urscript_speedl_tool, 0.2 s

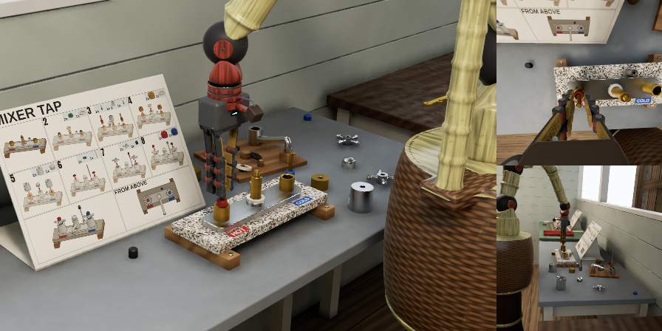R -21 676 1457, 1 100 0, 68 -1 73, 21. Base. Camera 810, 2 40 92, 100 -4 0

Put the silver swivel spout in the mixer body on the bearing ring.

speedl(in_tool([0.003, 0.001, -0.085, 0.00, 0.04, 0.00]), a=5)
rq_move(156)
set_base([0.000, 0.000, 0.00])
